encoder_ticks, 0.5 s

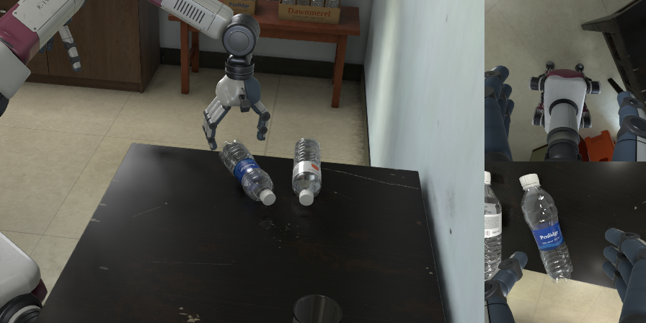R joints 138 -9 -48 87 -131 63 -22, 598 -433 144, -1 0 -100, -84 54 1, 95, tips 0 -57 145, 23 56 147, 0 56 147, -23 56 147. L joints 135 21 80 112 117 81 -4, 454 23 228, 0 0 -100, 0 -100 0, 126, tips 0 76 145, 23 -74 147, 0 -74 147, -23 -74 147. Torso joints 135. Camera -328 -1292 860, 63 57 -53, 69 -73 4
3624,1947,1502,3033,562,2765,1799,95,0,-57,145,23,56,147,0,56,147,-23,56,147,3588,2288,2955,3321,3379,2970,2003,126,0,76,145,23,-74,147,0,-74,147,-23,-74,147,135

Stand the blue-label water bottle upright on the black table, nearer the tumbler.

3568,1984,1523,2917,550,2773,1751,96,0,-57,146,23,56,147,0,56,147,-23,56,147,3588,2288,2955,3321,3379,2970,2002,126,0,76,145,23,-74,147,0,-74,147,-23,-74,147,135
